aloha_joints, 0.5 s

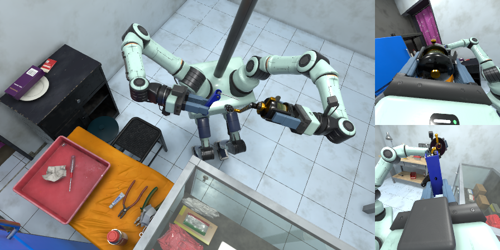R joints -42 -41 -37 109 40 61 -98, 236 -226 489, 48 88 -3, 85 -46 26, 26. L joints -12 24 11 62 74 97 63, 327 -44 544, -42 -89 19, -83 29 -48, 76. Torso joints 153. Camera 632 -415 1158, -45 15 -88, 24 97 4
[-0.201, 0.424, 0.194, 1.074, 1.293, 1.691, 1.096, 0.81, -0.732, -0.723, -0.637, 1.894, 0.698, 1.071, -1.711, 0.28, 0.153]

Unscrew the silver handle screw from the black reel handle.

[-0.155, 0.196, 0.191, 1.490, 1.551, 1.369, 0.954, 0.39, -0.711, -0.787, -0.588, 1.985, 0.710, 0.953, -1.784, 0.00, 0.154]
